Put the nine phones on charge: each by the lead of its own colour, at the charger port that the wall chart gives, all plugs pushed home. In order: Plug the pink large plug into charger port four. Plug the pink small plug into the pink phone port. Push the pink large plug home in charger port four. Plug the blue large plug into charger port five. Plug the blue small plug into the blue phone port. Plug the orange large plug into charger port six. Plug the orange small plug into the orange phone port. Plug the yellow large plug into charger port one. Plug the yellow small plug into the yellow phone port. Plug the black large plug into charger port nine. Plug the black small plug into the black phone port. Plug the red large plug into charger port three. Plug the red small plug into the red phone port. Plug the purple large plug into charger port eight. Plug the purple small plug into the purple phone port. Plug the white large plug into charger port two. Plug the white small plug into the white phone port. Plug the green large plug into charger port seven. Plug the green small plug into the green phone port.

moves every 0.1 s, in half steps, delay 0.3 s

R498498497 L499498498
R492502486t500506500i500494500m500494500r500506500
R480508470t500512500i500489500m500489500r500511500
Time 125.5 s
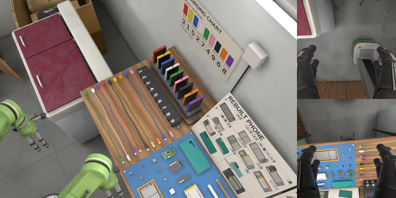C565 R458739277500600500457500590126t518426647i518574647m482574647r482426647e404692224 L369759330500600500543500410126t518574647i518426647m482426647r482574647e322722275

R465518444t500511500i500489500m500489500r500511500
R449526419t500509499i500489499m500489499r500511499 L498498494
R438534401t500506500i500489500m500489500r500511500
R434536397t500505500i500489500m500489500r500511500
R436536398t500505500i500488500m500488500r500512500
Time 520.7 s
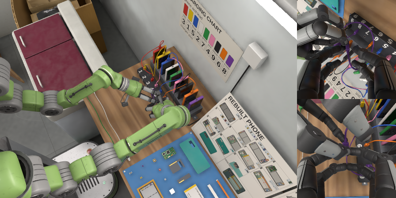C565 R504754360471581552587500549007t518488631i518510631m482506630r482494630e455722294 L501746368580559493455568558023t519520646i518481647m482480647r482520646e384745360

L496504505476496498500
L497504502482496499500i500505500m500505500
Lt500495500i500505500m500505500r500495500
Li500505500m500505500r500495500
Lt500495500i500502500m500505500r500495500
Lt500495500i500499500m500505500r500495500
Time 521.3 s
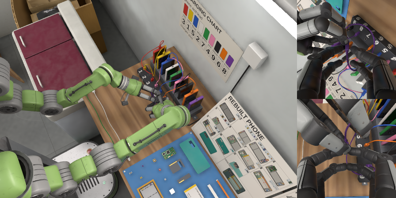C565 R504754360471581552587500549007t518488631i518510631m482506630r482494630e455722294 L501746369581558488454574549014t519515646i518485647m482485647r482515646e383745361

Lt500501500m500505500r500495500
Lm500505500r500495500
Lt500502500m500505500r500495500
Lt500492497i500510496m500508496r500493496
Lr500493496
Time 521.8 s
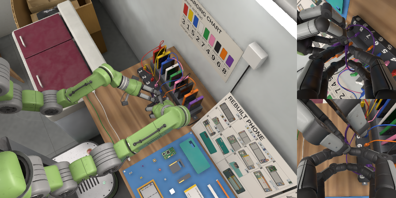C565 R504754360471580552587500549007t518488631i518511631m482506630r482494630e455722294 L501746369581558488454574549011t519512647i518485647m482492647r482508647e383745361

Lt500499500i500502500m500503499r500497499
Lt500489495i500516493m500520491r500480491
Lt500478487i500532481m500534478r500466478
Lt500471481i500540471m500542466r500458467
Li500538472
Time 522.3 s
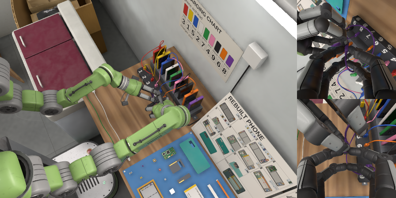C565 R504754360471581552587500549007t518488631i518511631m482506630r482494630e455722294 L501746369581558488454574549005t519510646i518489646m482494647r482507646e383745361

Lt500472482
Li500538473m500541467
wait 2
Ri499494496
Ri499494496
Ri499495496 L496496498
Ri499495496
Ri499494497
Rt501504498i499493497m500495498r500505498 L497498500
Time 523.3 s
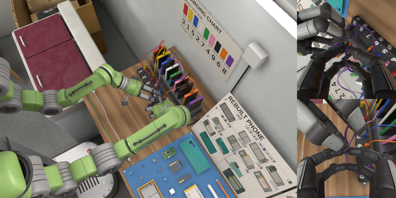C565 R503754360471580552587500549007t518488631i518510631m482506630r482494630e455722294 L501747369581558488454574549001t518508645i518491645m482496646r482505646e383745361

Rt501505497i499493496m500494497r500506497
Rt500502499i499496498m500497499r500503499
Rt499500500i500500499m500500499r500500499
Rt500499500i500501500m500501500r500499500
Rt500498500i500502500m500502500r500498500
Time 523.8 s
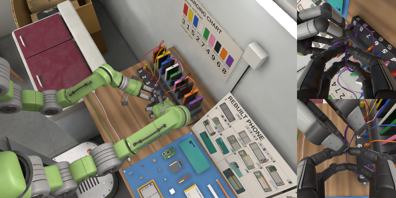C565 R503754360471580552587500549007t519488631i518510630m482506630r482494630e455722294 L501746369581558488454574549001t518508645i518491645m482496646r482505646e383745361

Rt500497500i500503500m500502500r500498500
Rt500497500i500504500m500503500r500497500
Rt500492500i500509500m500511500r500489500
Rt500495499i500507500r500489500
hold
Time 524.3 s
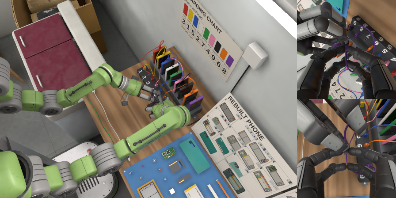C565 R503754360471580552587500549011t518485631i518512630m482508630r482492630e455722294 L501746369581558488454574549001t518508645i518491645m482496646r482505646e383745361

Rm500504500
Rt500501500
hold
hold
hold
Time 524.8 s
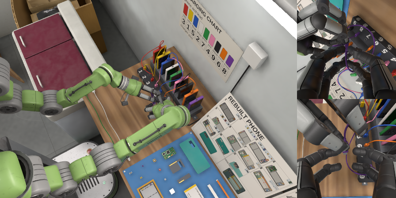C565 R503754360471581552587500549024t518480630i518520630m482519630r482481630e455722294 L501746369581558488454574549001t519508645i518491645m482496646r482505646e383745361

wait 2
R499496496
R500490490
R503480480
R508470471
R513468465503500500500
R517472462507502502500
R520482467510506503500
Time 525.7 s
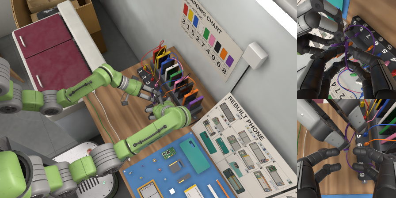C565 R504751357471581552587500549023t518480630i518520630m482520630r482481630e455720292 L501746369581558488454574549001t519508645i518491645m482496646r482505646e383745361

R520494477514508505500
R521502484515510506500
R520504487516510505500
R519504486515510504500 L506496498504500502500
R519506486518510504500 L518492494511502504500
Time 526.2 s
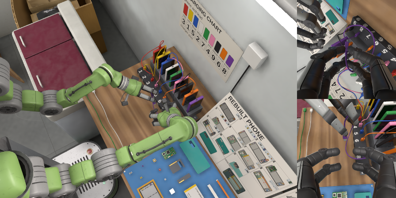C565 R511747349472574561590499543023t518480630i518520630m482520630r482481630e457719287 L501746369581558488454574549001t519508645i518491645m482496646r482505646e383745361

R521506484519510506500 L537488489522504509500
R522506486519510506500 L558484484535506513500
R522508486516512505500 L572480483543506517500
R522508486516512505500 L576478481546506518500
R520506487518512504500 L574478479546506518500
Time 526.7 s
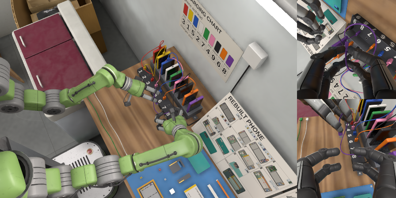C565 R516748346474563573593497536024t518480630i518520630m482520630r482481630e459723282 L507745367577563493452566558001t519508645i518491645m482496646r482505646e393741360

R519506486519510506500 L574478479546506518500
R518508487519510506500 L573478480546508518500
R519506488518512504500 L574478482546508518500
R519506488516512505500 L570482490538506514500
R519506488516510505500 L565488503526504508500
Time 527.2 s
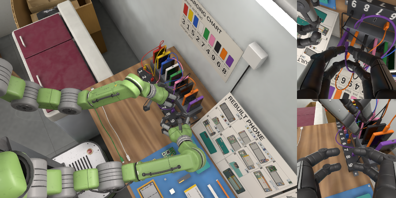C565 R523750343479548585597497526024t518480630i518520630m482520630r482481630e459726277 L528741363566573517448527581001t519508645i518491645m482496646r482505646e418724353

R517506490516510505500 L559494518515502504500
R516506491516510505500 L553500527
R514506492515508504500 L545502529
R510502493511506502500 L531500524
R507500492508506501500 L516502515
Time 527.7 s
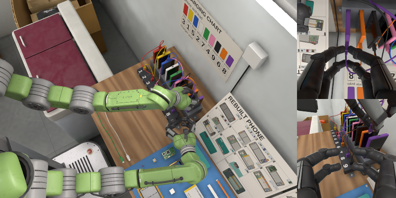C565 R529752340486534593599499515024t518480630i518520630m482520630r482481630e460729274 L546738364559573534450500587001t519508645i518491645m482496646r482505646e434706349

R504500495507506502500 L505506506
R502500496504504502500 L497504502
hold
R498498501
hold
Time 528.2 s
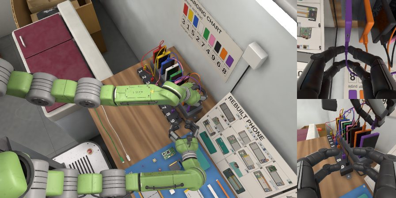C565 R532752338490525596600500510024t518480630i518520630m482520630r482481630e461730273 L553739367560573534450500587001t519508645i518491645m482496646r482505646e438700351

hold
hold
R496498501
R494496502 L491498502
hold
hold
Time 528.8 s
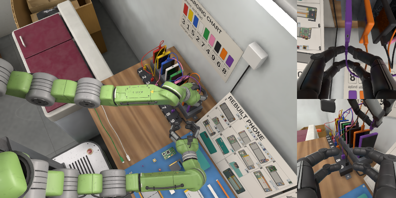C565 R533753338491525596600500510024t518480630i518520630m482520630r482481630e461730273 L553739368560573534450501587001t519508645i518491645m482496646r482505646e438700351

hold
hold
R496498501 L497502502496502501500
L495508504491502502500
L495508504491502502500
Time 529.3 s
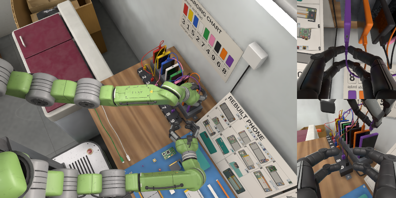C565 R532752338491525596600500510024t518480630i518520630m482520630r482481630e461730273 L552739368560573534450500587001t519508645i518491645m482496646r482505646e438701351

L495506504494502499500
L494506502
L496508501
L496510501
L494514502
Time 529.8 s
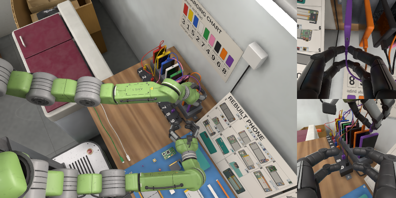C565 R532752338491525596600500510024t518480630i518520630m482520630r482481630e461730273 L552742368560575529452505587001t519508645i518491645m482496646r482505646e437701353

L494518502
L495524504
L495528504
L494532505
hold
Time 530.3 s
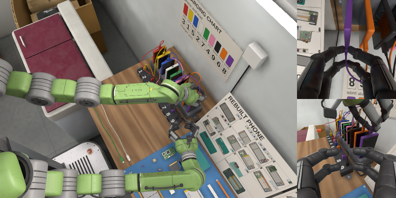C565 R532752338491525597600500510024t518480630i518520630m482520630r482481630e461730273 L553743368561574529452505587001t518508645i518491645m482496646r482505646e437702353

hold
L495524504
hold
Lt500473483m500541467r500460468
R498498497503500500500 L494514502t500481489i500529482m500531478r500469479
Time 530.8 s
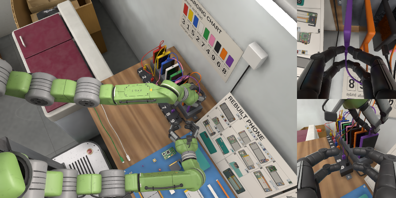C565 R532752338491525596600500510024t518480630i518520630m482520630r482481630e461730273 L553744368561574529452506587001t518508645i518491645m482496646r482505646e437702353

R497498490503502500500 L496506501t501496498i500510496m500508494r500492494
R495498486503502500500 L499502498502500503500t501507501i500495501m500490500r500509500
R495494486503502500500 L498500497505498504500t501509502i500492502m500488501r500511501
R495494486504502499500 L492500496504498505500t500508502i500491502m500490501
R491496484 L485496494501500504500i500494501r500507501
R489494478504504499500 L477496490498500507500t500501500i500499500r500504500
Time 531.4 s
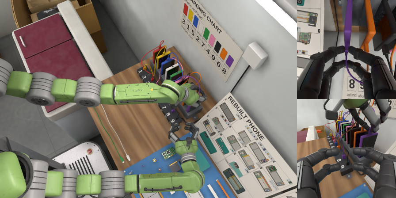C565 R532752336492522597600500508024t518480630i518520630m482520630r482481630e459731272 L553745368559575530451503587010t519513646i518488645m482490646r482510645e438700352

R490490473506504501500 L472498486497500510500t500499500r500502500
R489492468507504500500e500498493 L468500484497500510500e496510495
R489494468507504500500 L465498484496500511500t500499500e494516495
R489494468507506500500e485516486 L454496479496500511500e484522492
R488492471506504501500e489518488 L447488473498498507500e474528492
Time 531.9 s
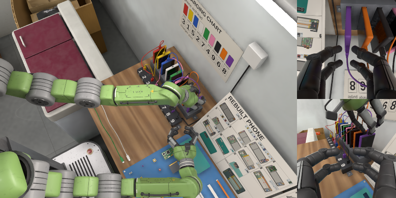C565 R530750330495519598600500506024t518480630i518520630m482520630r482481630e456733269 L549745365554579530451501587018t519517647i518483646m482484646r482517646e437702351

R490494477506502501500 L435480467498498504500e465538487
R492494483504502499500 L425470461498500504500e462540483
R492496486503502500500 L416462455
R493496488503502500500 L415458454
R495496486503502500500 L433464465
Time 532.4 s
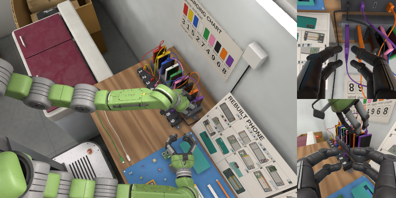C565 R528749323498513599600500502024t518480630i518520630m482520630r482481630e452735266 L535742358549583527451500587017t519517647i518483646m482484646r482517647e429712348

R496496488503502500500 L455474477
R497498492 L476486488
hold
hold
R497498502
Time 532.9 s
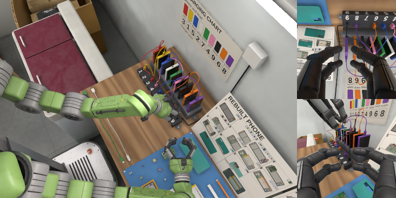C565 R528748319500510599600500500024t518480630i518520630m482520630r482481630e451736265 L518733348549583527451500587017t519517647i518483646m482484646r482517647e420717344

L496498501
hold
Lt500503501i500497501m500497501r500502501
Lt500517504i500484504m500483504r500516504
Lt500535505i500463505m500463505r500537505
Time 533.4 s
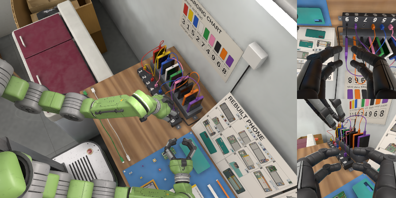C565 R528749319500510599600500500024t518480630i518520630m482520630r482481630e451736265 L518733348548583527451500587017t519517647i518483646m482484646r482517647e421717344

Lt500545500i500452500m500452500r500549500
Lt500539496i500457496m500457496r500543496
Lt500524495m500474495
Lt500513497
hold
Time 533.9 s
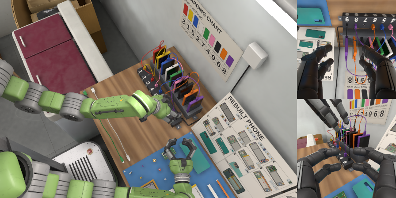C565 R528749319500510599600500500024t518480630i518520630m482520630r482481630e451736265 L518733348548583527451500587108t519562650i518438650m482438650r482563650e421717344

hold
hold
R486498498500494500500 L480504510497492500500t500492500i500506500m500505500r500494500
R472498496500488500500 L460512520496482501500t500487500i500511500m500511500r500489500
R448498491500476500500 L433520533494472502500i500511500m500511500r500489500
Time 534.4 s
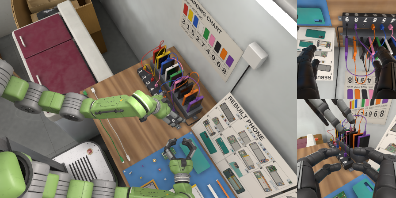C565 R528749319500510599600500500024t518480630i518520630m482520630r482481630e451736265 L518733348548583527451500587126t519575647i518426647m482427647r482574647e421717344

R428498487500466500500 L413526544492462503500t500491499i500510499m500510499r500490499
R419496486500460500500 L402532549491456502500t500494499i500510499m500510499r500490499
R419498486502460499500 L399534552491454502500t500494500i500511500m500510500r500490500
R439500489499468498500 L400534550491456504500t500494500i500512500m500511500r500489500
R460500493499478498500 L405536550492456506500t500493501i500512499m500512499r500488499
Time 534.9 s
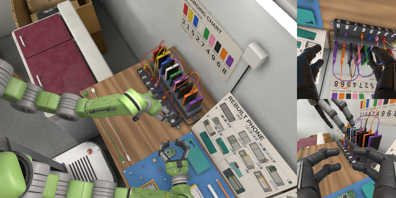C565 R515749316481510598598500519024t518480630i518520630m482520630r482481630e450734264 L503739356540585533432504573104t519560647i518440647m482440647r482560647e410724347

R479498498500486500500 L405540550491456504500t500493500i500512494m500511495r500489495
Re514460502 L403544551491456504500t500492500i500512489m500512490r500488490e467510513
L403544551491456504500t500492499i500513486m500513485r500487485
R496498501 L401546552491456504500t500491495i500511489m500511488r500489488
L399546552491454504500t500491492i500510494m500510493r500490493
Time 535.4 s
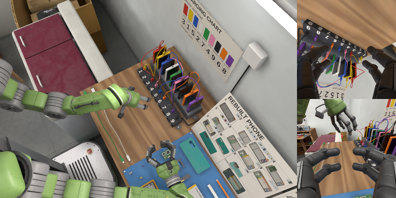C565 R503749314462510592592500539024t518480630i518520630m482520630r482481630e452727265 L477749369524589538409507540075t519550647i518459643m482458644r482542644e393731352

L400544550491454504500t500491488i500509498m500510498r500490498
L403546551491456504500t500489489i500506500m500511500r500489500
L404550552491456504500t500490492i500505500m500505500r500495500
L406552551492456503500t500492496i500505500m500505500r500495500
L406554548492458503500t500492499m500502500
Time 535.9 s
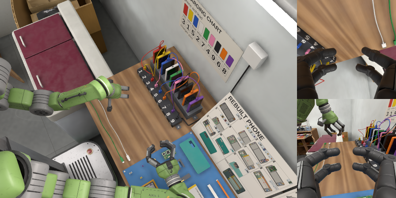C565 R503749314461510592592500539024t518480630i518520630m482520630r482481630e452726265 L451761382506593536400507500044t519535637i518475631m482475631r482525631e374733356

L406554548491460504500t500494500
L409552546492460503500t500495500r500499500
L428540537495468504500t500496500
L451528525497478502500t500498498i500504498m500504498r500496498
L472514513498488501500t500499500i500501500m500501500r500500499
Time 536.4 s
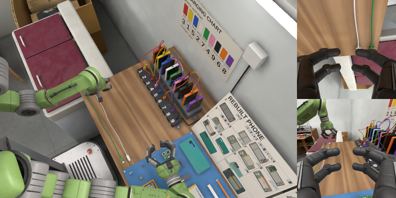C565 R503749314461510592592500539024t518480630i518520630m482520630r482481630e452726265 L426775396491596527407502462026t519522631i518481631m482481631r482519631e359736355

Lt500499500r500501500
Li500498501m500498501r500502501
hold
Li500499500m500499500
hold
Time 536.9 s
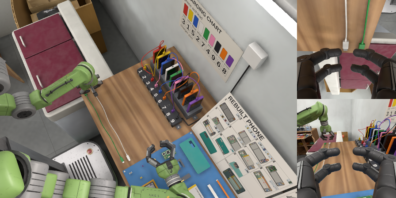C565 R503749314461510592592500539024t518480630i518520630m482520630r482481630e452726265 L417780400486596524414500449021t519519631i518482631m482482631r482518630e356736354

L500500500
hold
L500500500
hold
hold
L493512510497502500500
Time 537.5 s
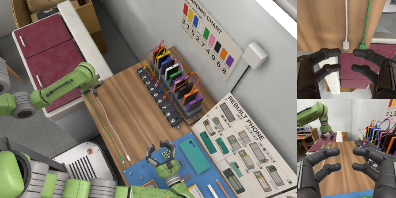C565 R503749314461510592592500539024t518480630i518520630m482520630r482481630e452726265 L417780400486596524414500449021t519519631i518481631m482481631r482519630e357736354

L488526521495502496500
L485534526495502496500
L486536525495502496500
L491534514
L496528505
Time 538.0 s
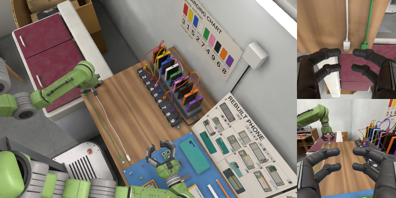C565 R503749314461510592592500539024t518480630i518520630m482520630r482481630e452726265 L415786404488597520413500450021t519519631i518481631m482481631r482519630e357739354

L500518500
L501510502
L506504505
L509504506
L505506504
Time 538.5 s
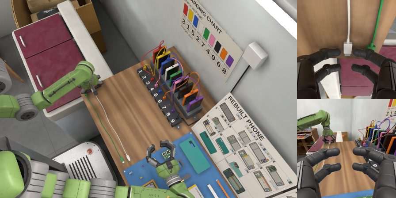C565 R503749314461510592592500539024t518480630i518520630m482520630r482481630e452726265 L415792406489597520413500451022t518519631i518481631m482481631r482519630e357741354

L501506502t500499500
hold
R497498500
hold
hold
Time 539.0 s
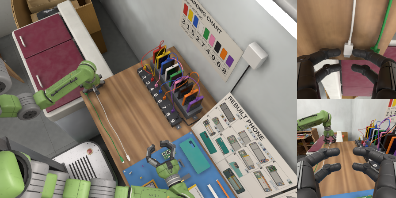C565 R503749314461510592592500539024t518480630i518520630m482520630r482481630e452726265 L417792407489597519413500451020t518518630i518482630m482481631r482519630e358741355

Rt500498503i500502503m500502503r500497503 Lt500502501
Rt500487511i500513511m500513511r500486511
Rt500468517i500533517m500533517r500467517
Rt500454513i500542514m500542514r500458514 Lt500502501
Ri500537506m500537506r500463506 Lt500502501
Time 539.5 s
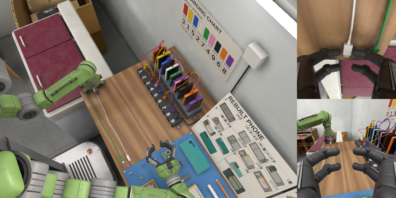C565 R503749314461510592592500539030t518477635i518523634m482523634r482477634e452726265 L417792406489597519413500451020t518518630i518482630m482481631r482519630e358741355

Rt500476499i500525499m500526499r500474499
Rr500487498 Lt500502501
hold
Lt500502501
Ri500501500
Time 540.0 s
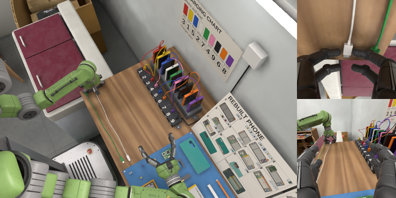C565 R503749314461510592592500539126t518428647i518572647m482572647r482428647e452726265 L417792406489597519413500451021t518518630i518482630m482481631r482519630e358741355

R493498510499498496500t500509500i500494500m500494500r500506500 Lt500495500i500505500m500505500r500495500
R484498525498494487500t500513500i500488500m500488500r500511500
R477496542496490475500i500488500m500488500r500512500 Li500505500m500505500r500495500
R471496557496488465500t500508500i500489500m500489500r500511500 Lt500502500i500500501m500505500r500495500
R469494569496488458500t500505500i500489500m500489500r500511500 Li500499500m500505500r500495500
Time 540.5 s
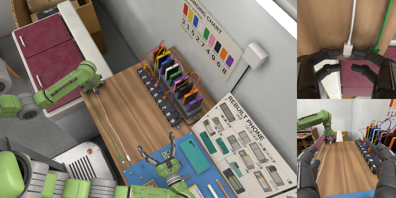C565 R502749316460513591591496541117t518434647i518567647m482568647r482432647e451727266 L417792406489597519413500451015t518515630i518484630m482484631r482516631e358741355

R467496575495488454500t500505500i500489500m500488500r500511500 Lm500505500r500495500
R466496578495488451500t500505500i500489500m500489500r500511500 Lm500505500r500495500
R469496581496488448500t500506500i500489500m500489500r500511500 Lm500505500r500495500
R471494582496488448500t500507500i500489500m500488500r500511500 Lt500499501i500500501m500501500r500499500
R472494579496490448500t500508500i500489500m500488500r500511500 Lt500496499i500505498m500504497r500496497
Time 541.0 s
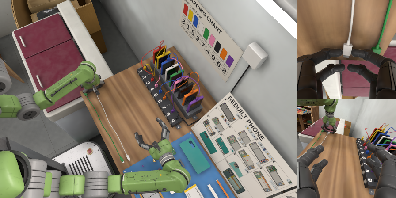C565 R494749335459533585578465552090t518445647i518550647m482550647r482449647e443733273 L417792406489597520413500451016t518516630i518485630m482491631r482509631e358741355

R473496573497492450500t500509500i500488500m500488500r500512500 L499496498t500493497i500510496m500508494r500492494
R472496566499494448500t500509500i500488500m500488500r500512500 L503488498t500492496i500512494m500511493r500489493
R472496559496494448500t500509500i500488500m500488500r500512500 L508472497499500498500t500494498i500509496m500508496r500492496
R474496552496496448500t500510500i500487500m500488500r500513500 L510460497t500496499i500506498m500505498r500495498
R475496546496496448500t500512500i500493500m500494500r500511500 L529456498491500494500t500497499i500505498m500504498r500496498
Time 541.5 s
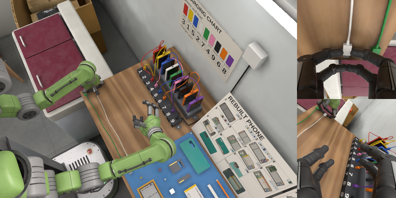C565 R488748355472553580549436559061t518457647i518534647m482533647r482466647e436738280 L417792406489597520413500451011t518514629i518487630m482494629r482506629e358741355

R475498539496498448500t500512500i500494500m500494500r500506500 L563462500480500490500r500496498
R474498535494498449500t500513500i500496500r500504500 L591468504471500485500
R474500532493496448500t500503499i500494499m500494499r500505499 L609472505466500481500m500505498
R471498532494494449500t500506498i500488497m500489497r500511497 L615476503463500478500t500496498i500507497m500506497r500494497
R469500531493494450500t500501500i500499500m500499500r500501500 L615476503462500476500t500495497i500508496m500507496r500493496
